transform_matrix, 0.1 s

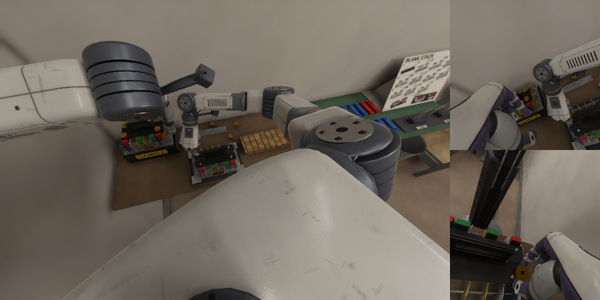R 445 -143 124, -1 -3 -100, -72 69 -1, 12, tips 15 26 124, 16 62 125, 7 45 63, -10 43 56, -22 42 51. L 392 -81 418, 0 0 -100, -97 24 0, 15, tips 15 -26 124, 15 -68 126, 7 -44 74, -10 -40 66, -22 -39 59. Base. Head -38 61. Camera 102 -40 733, 38 -30 -87, -61 -79 0
right matrix: -0.694 -0.720 -0.014 0.445 -0.720 0.694 -0.025 -0.143 0.028 -0.007 -1.000 0.124; gripper: 0.012; thumb: 0.015 0.026 0.124; index: 0.016 0.062 0.125; middle: 0.007 0.045 0.063; ring: -0.010 0.043 0.056; little: -0.022 0.042 0.051
left matrix: -0.238 -0.971 0.004 0.392 -0.971 0.238 0.000 -0.081 -0.001 -0.004 -1.000 0.418; gripper: 0.015; thumb: 0.015 -0.026 0.124; index: 0.015 -0.068 0.126; middle: 0.007 -0.044 0.074; ring: -0.010 -0.040 0.066; little: -0.022 -0.039 0.059
base: 0.000 0.000 0.000
head: -0.657 1.064

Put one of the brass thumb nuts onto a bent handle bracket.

right matrix: -0.694 -0.720 -0.011 0.445 -0.719 0.694 -0.027 -0.143 0.027 -0.011 -1.000 0.120; gripper: 0.000; thumb: 0.016 0.039 0.121; index: 0.017 0.051 0.122; ring: -0.011 0.043 0.056; little: -0.021 0.041 0.051
left index: 0.015 -0.067 0.125; middle: 0.006 -0.043 0.074; little: -0.021 -0.039 0.059
